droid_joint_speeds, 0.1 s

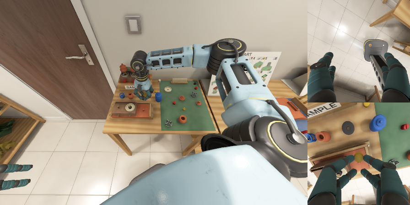R joints 98 41 -105 97 -86 79 8, 494 -172 136, 1 -1 -100, -69 -72 0, 18, tips 19 -17 131, 19 18 131, -19 12 129, -19 -12 129. L joints 142 99 -118 139 -76 110 -45, 292 330 258, 0 0 -100, 0 -100 0, 112, tips 19 66 131, 19 -66 131, -19 -66 131, -19 66 131. Torso joints 703. Base. Head -28 53. Camera 119 -34 593, 53 -29 -80, -47 -88 0

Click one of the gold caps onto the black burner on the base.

[-0.09, -0.63, 0.09, -0.24, 0.01, 0.01, 0.40, 0.97, 0.000, 0.000, 0.000, 0.000, 0.000, 0.000, 0.000, 0.000, 0.000, 0.000, 0.000, 0.000, 0.00, 0.00, 0.00, 0.00, 0.00, 0.00, 0.00, 0.00, 0.000, 0.000, 0.000, 0.000, 0.000, 0.000, 0.000, 0.000, 0.000, 0.000, 0.000, 0.000, 0.000, 0.000, 0.000, 0.00, 0.00, 0.00]
